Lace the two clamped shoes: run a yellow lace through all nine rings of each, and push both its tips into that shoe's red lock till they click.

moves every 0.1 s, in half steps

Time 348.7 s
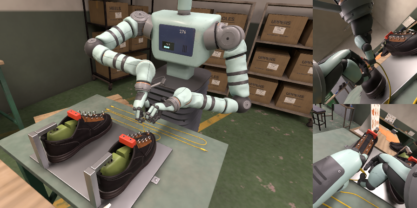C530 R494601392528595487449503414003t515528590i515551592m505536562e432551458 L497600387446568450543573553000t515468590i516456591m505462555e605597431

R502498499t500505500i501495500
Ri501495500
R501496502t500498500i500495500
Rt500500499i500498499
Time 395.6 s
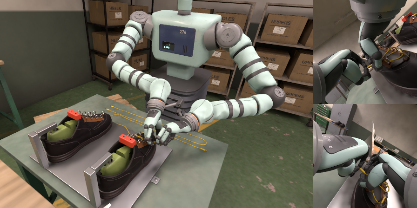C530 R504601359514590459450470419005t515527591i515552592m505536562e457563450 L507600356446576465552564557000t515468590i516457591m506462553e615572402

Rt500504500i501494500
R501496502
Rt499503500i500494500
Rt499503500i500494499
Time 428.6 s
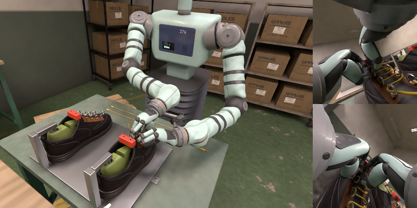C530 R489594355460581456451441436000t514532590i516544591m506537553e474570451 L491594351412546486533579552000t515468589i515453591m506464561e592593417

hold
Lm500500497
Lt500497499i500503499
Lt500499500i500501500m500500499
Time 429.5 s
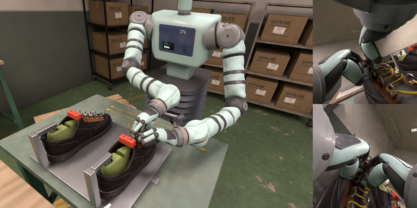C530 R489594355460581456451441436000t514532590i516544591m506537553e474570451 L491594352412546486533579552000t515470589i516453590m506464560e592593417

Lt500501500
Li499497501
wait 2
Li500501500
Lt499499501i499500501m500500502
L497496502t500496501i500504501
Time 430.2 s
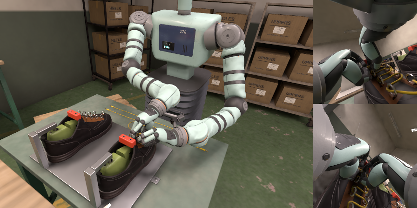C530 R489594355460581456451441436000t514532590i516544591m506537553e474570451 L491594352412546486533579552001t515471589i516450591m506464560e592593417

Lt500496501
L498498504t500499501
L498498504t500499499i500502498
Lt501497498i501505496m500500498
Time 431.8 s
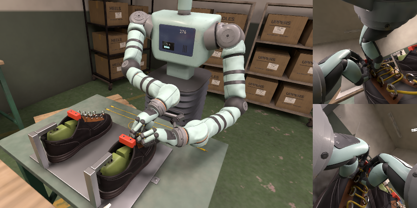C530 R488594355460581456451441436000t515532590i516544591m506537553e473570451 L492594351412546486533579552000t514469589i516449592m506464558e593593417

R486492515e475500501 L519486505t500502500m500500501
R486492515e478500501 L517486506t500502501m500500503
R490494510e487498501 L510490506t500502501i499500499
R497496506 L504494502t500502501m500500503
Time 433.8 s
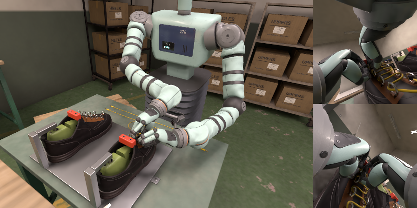C530 R489594355457580458452441435000t515532590i516544591m506537553e473565448 L492594351411545487533580551000t514468590i516455592m506464562e591594418

Lt500497500
Lt500500499i500501499
Lt501498498i501503497m500500499
Lm500500498
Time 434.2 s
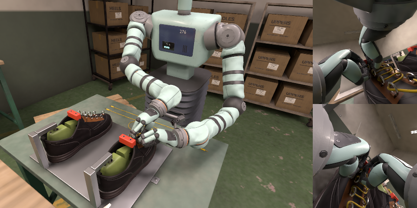C530 R489594355457580458452441435000t514532590i516544591m506537553e472565448 L492594351411545487533580551000t515468590i516456591m506464561e591594418

Lt501497499i501504498m500500497
Lt500498499i500503499m500500498
Lt500499500i500501500m500500501
L497498502t500501500i500499500m500500502
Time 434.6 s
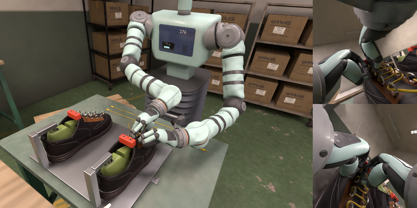C530 R489594355457580458452441435000t514532590i516544591m506537553e472565448 L492595351411545487533580551000t515468590i516456592m506464560e591594418

Lt500502500i500498500
Lt500503500i500497500
Lt500503500i500497500
Lt500504500i499493500
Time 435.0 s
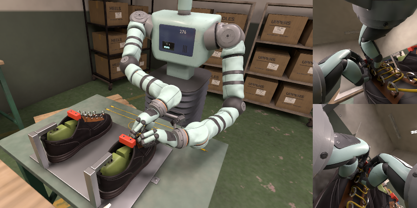C530 R489594355457580458452441435000t514532590i516544591m506537553e472565448 L491595351411545487533580551000t515471590i516453591m506464561e590594418

Li499492500m500500501
Li499493501
Li499497501
Li499500500
Li500502500
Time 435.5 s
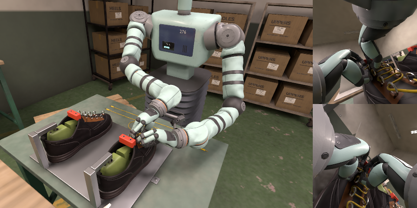C530 R489594355457580458452441435000t514532590i516544591m506537553e472565448 L491595351411545487533580551006t515474590i515446592m506464562e590594418

Lt500497501i500503500
Lt500496501i501505500
Li501505500
L498496504t500502500i500505500
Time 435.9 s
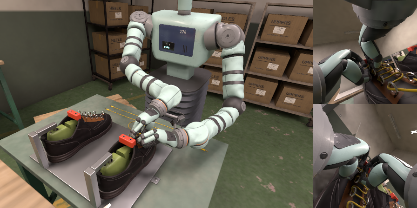C530 R489594355457580458452441435000t514532590i516544591m506537553e472565448 L491595351411545487533580551001t515472591i516451592m506464562e590594418

Li500505500
Li500505500
Lt500499500i500501500
Lt500495498i500502498m499500499
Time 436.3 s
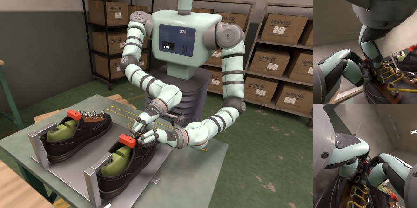C530 R489594355457580458452441435000t514532590i516544591m506537553e472565448 L491595351411545487533580551001t515473591i516456592m506464562e590594418

Lt501492497i501504497m500500497
Lt501492497i501505497
Lt501496499i500501500m500500497
Lm500500497
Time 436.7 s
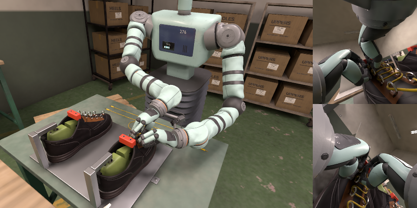C530 R489594355457580458452441435000t514532590i516544591m506537553e472565448 L491595351411545487533580551000t514471590i516457591m506464559e590594418

Lt501496498i500501499
Ri502488493 Lt501497498i500501499m500500498
Rt502510495i502491494m500500501
R499496503t501504497i500498497m500499504 L498496501
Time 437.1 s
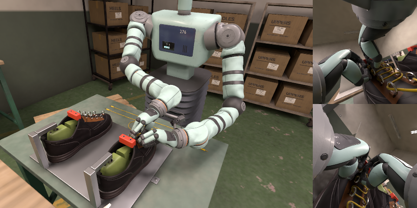C530 R489594355457580458452441435000t514532590i516544592m506537553e472565448 L491595351411545487533580551000t514471590i516457590m506464556e590594418

Rt501497500i499506500m500498507e499490494 L500496500
Rt501495500i499508500m500499506 Lm500500501
Rt500494501i499508501 Lt500496499
Rt500495501i499504501m500500502 Li500501500m500499500
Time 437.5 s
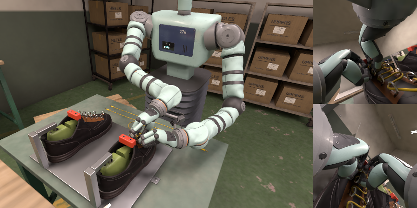C530 R489594355457580458452441435005t515527590i515552592m506536560e472564447 L491595351411545487533580551000t515471590i516457590m506464557e590594418

R504488507499498498500i500501500m499501503 L503496498498498497500i500502500
R508476514496494493500t501500500e476492498 L510496494494496494500
R510474513493490488500t500501500e461484497 L516496491493494492500t500496499i500503499
R508480507491486484500e461486500 L518494492494494490500m500500499
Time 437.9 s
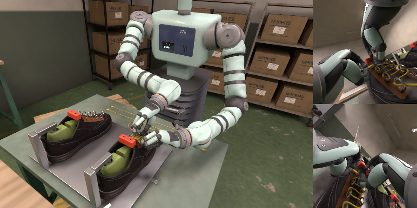C530 R490591356463581454452441435006t515526591i515553592m505537562e467563447 L494595349414547483534580549000t515469590i516457591m506463556e593593417

R510486501492482482500e463492503 L518492494492490486500t500497500
R511492498491480480500e464494505 L516490495490482483500
R510496497490480478500 L515488498488478484500i501503498
R510498494489480477500 L516486500488480484500t501497499e552426435
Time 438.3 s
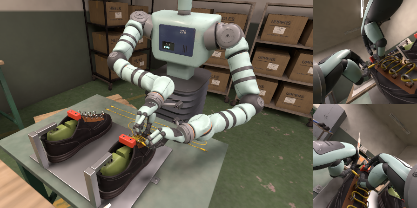C530 R494589355483581444453443432006t515526591i515553592m505537562e459562448 L498594347422555470538579548000t515469591i516457591m506463555e603585409

R510500494490482478500 L518488499488480484500t501497498i501504497e538426438
R508500493491482480500 L520492498490480483500t501496498i501505497m500500499
R507498496492486486500 L512494500493486488500t501495497m500500498
L504496502t500496498
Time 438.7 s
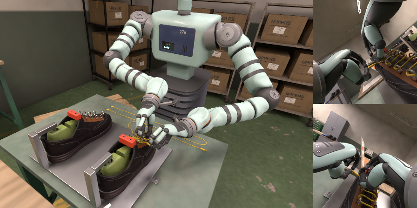C530 R496590353502578438454445430006t515526591i515553592m505537562e454561450 L502593346434561456540578548000t515469591i517457591m506463554e609574400

Lt500498499i500503498
Lm500500501
hold
hold
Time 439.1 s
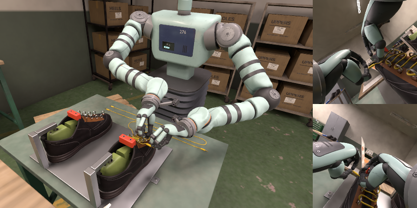C530 R496590353502578437454445430006t515526591i515553592m505537562e454561450 L502593346434561456540578548000t515469591i517457591m506463554e609574400

R506508494504504502500
R511518487506506506500
R508518486
R504512491
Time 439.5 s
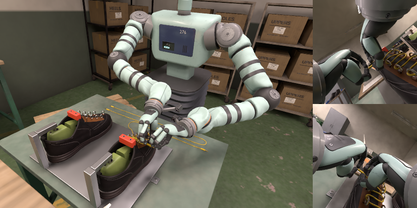C530 R498594350498580439454446430006t515526591i515553592m505537562e459561448 L502593346434561456540578548000t515469591i517457591m506463555e609574400

R501504497
R498498501500500500500t500502500i500497500
Rt500504500i500495500
R501498502
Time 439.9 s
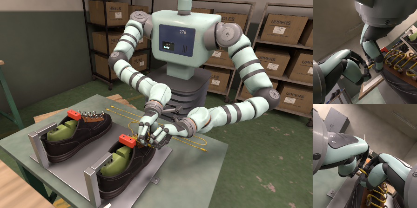C530 R498595349498580439454446430002t515529591i515550592m505537562e460561448 L502593346434561456540578548000t515469591i517457591m506463555e609574400

Rt500503500i501495500
Rt500503500i501495500
Rt500503500i501495500
Rt500500499i500498499
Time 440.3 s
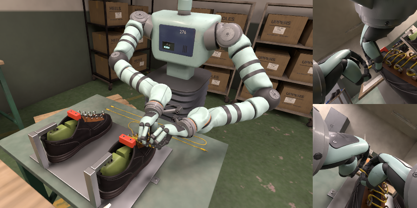C530 R498595349498580439454446430000t515531591i516546593m505537563e461561448 L502593346434561456540578548000t515469591i517457591m506463555e609574400

Rt501505496i501494496m500500498
Rt501510494i502490493m500500497
Rt501511493i502490492
Rt501511494i502489493m500500497 Lt501498499i500501499
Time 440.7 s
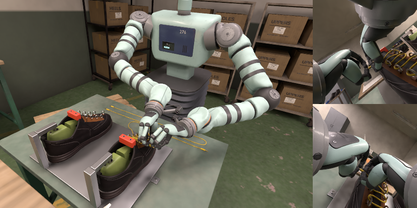C530 R498595349498580439454446430000t515532589i516545591m505537560e461561448 L502593346434561456540578548000t515469591i517458591m506463555e609574400

R501496502 L501496502t500499500i500500501
Rm500500497 Lt500501500i500499500
Lt500502500i500498500
Rm501500497 L505494497t500503500i500497500
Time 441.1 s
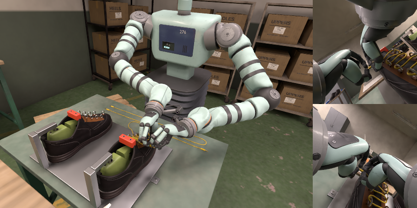C530 R498595349498580440454446430000t515532589i517545591m505537557e461561448 L502593346434561456540578548000t515470591i517457591m506463555e609574400

L520494486t500503500i500496500
R500488504501498506500 L540492477t499506500i499492501m500500503
R500474504499492519500t502511494m500500498 L563488468t500504500m500500505
R502462503499488526500e487470489 L574488473502498496500t500501500i499495500m500500505e547472510
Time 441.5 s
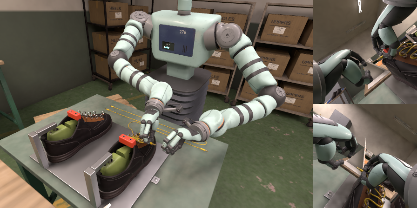C530 R498593349495579440460443429000t515532590i517544591m506537554e460560447 L511592341434561456540578548007t515476591i516449592m506463557e615572402

R502458503499486531500e486462487 L570498494508496491500t500498500i499498500m500500504e552450498
R499456503499486533500 L560506516515496486500m500500503e551432491
R498458504500484532500 L552514537521494481500i499500500
R498460504500484532500 L547518549525492476500
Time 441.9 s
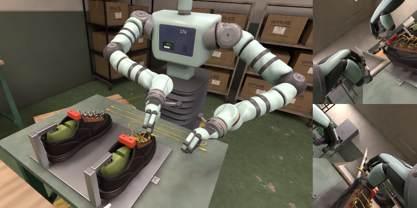C530 R498583349481576438486435425000t515532590i517544591m506537553e456552445 L527595344444574462547566559006t515474591i515448592m506463562e626558401

R495462503498486532500 L547522553527492475500
R491468505498486532500 L548524555527492475500
R489476504500484532500 L549526557527492475500
R488484503500484532500 L549526557529492474500
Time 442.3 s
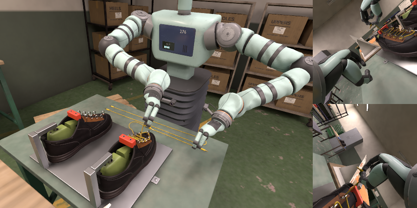C530 R496577349470569434511434426000t515532590i517544591m506537553e452545444 L538601356462589476552543574006t515474591i515448592m506463562e632543400

R488488503500486532500e486466496 L547526556529492474500
R486492504500486532500e488466495 L547524556527492475500
R483494503499484531500e486470499 L547524556527492475500
R481494504499484531500e487472501 L546526554527492475500
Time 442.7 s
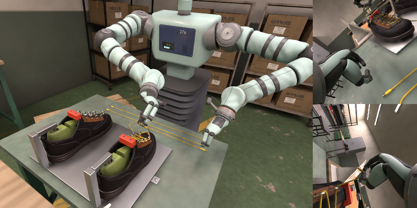C530 R493576349462560430536440429000t515532590i517544591m506537553e449538444 L550608369480598493553516583006t515474591i515448592m506463562e635533401

R480494505500486532500e489472502 L543528549527492475500
R480496505499486533500e491472501 L533532541521494481500
R481496504499484533500 L518536522511498491500
R481498504500484532500 L505532509
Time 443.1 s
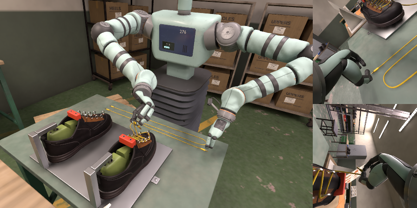C530 R488575349456549425558451435000t515532590i517544591m506537553e446532444 L556616376491599505551500586006t515474591i515448592m506463562e635532401

R479496503500486532500
R479496503500486532500
R480496505500484532500 L499496503
R480496505499484531500
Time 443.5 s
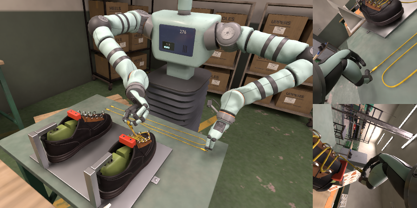C530 R484575349455538419575468443000t515532590i517544591m506537553e444526445 L556617376491599505551500586006t515474591i515448592m506463562e635534401

R481500504499486531500e500476500
R483502503499486533500e505476497
R488508503500486532500
R493514504499486531500
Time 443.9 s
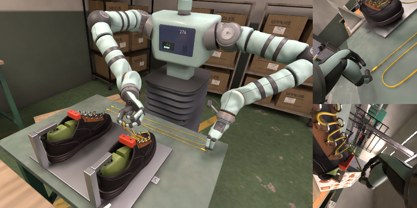C530 R481577349456526414587488452000t515532590i517544591m506537553e444522445 L556617376491599505551500586006t515474591i515448592m506463562e635534401

R496516505499486531500
R498514504500490523500
hold
R500500504501498502500
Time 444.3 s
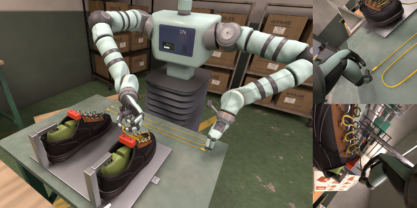C530 R480579349458520411590500457000t515532590i517544591m506537553e445522444 L556617376491599505551500586006t515474591i515448592m506463562e635534401

hold
R499496503
hold
hold
L492508507
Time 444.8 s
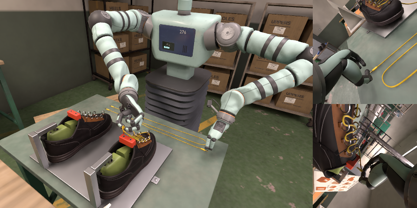C530 R480579349458520411591500458000t515532590i517544591m506537553e445521444 L556617376491599505551500586006t515474591i515448592m506463562e635534401

L485518511
L484520512
L485520511e485522490
L489518509e486520492
